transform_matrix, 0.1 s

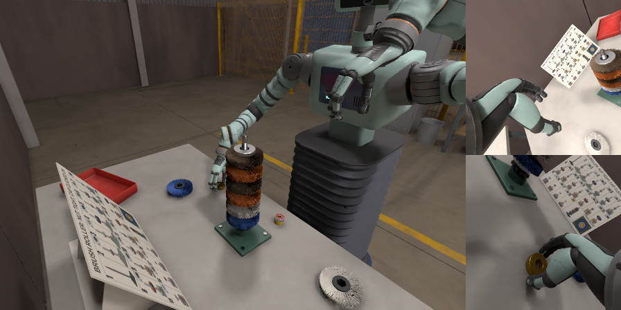R 456 -248 15, 0 0 -100, 94 34 0, 48, tips 13 9 105, 20 69 105, 6 69 106. L 487 226 447, 0 0 -100, -99 17 0, 52, tips 13 -7 105, 20 -72 105, 5 -72 105. Base. Camera 922 442 585, -54 -70 -46, -79 61 0
right matrix: -0.344 0.939 0.001 0.456 0.939 0.344 0.001 -0.248 0.001 0.002 -1.000 0.015; gripper: 0.048; thumb: 0.013 0.009 0.105; index: 0.020 0.069 0.105; middle: 0.006 0.069 0.106
left matrix: -0.169 -0.986 0.003 0.487 -0.986 0.169 0.002 0.226 -0.002 -0.003 -1.000 0.447; gripper: 0.052; thumb: 0.013 -0.007 0.105; index: 0.020 -0.072 0.105; middle: 0.005 -0.072 0.105
base: 0.000 0.000 0.000

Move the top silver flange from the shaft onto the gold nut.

right matrix: -0.344 0.939 0.002 0.457 0.939 0.344 0.002 -0.248 0.001 0.002 -1.000 0.017; gripper: 0.049; thumb: 0.013 0.008 0.105; middle: 0.006 0.070 0.106
left matrix: -0.169 -0.986 0.003 0.487 -0.986 0.169 0.001 0.226 -0.001 -0.002 -1.000 0.447; gripper: 0.053; middle: 0.005 -0.073 0.105
